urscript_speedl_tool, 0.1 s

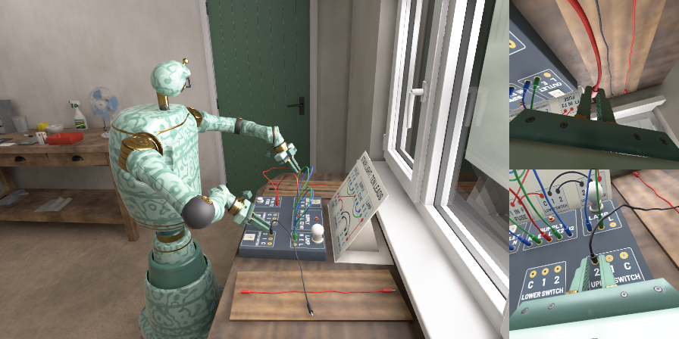R -1 640 1007, 78 61 -13, -16 0 -99, 19. L 165 572 1390, 51 85 -10, 59 -27 76, 11. Base. Camera 717, -2 37 93, 100 7 0

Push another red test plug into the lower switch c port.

speedl(in_tool([0.045, 0.110, -0.140, -0.31, -0.76, 1.14]), a=5) # right
rq_move(212) # right
speedl(in_tool([0.070, -0.128, -0.211, 0.12, 0.15, 1.72]), a=5) # left
rq_move(255) # left
set_base([0.000, 0.000, 0.00])
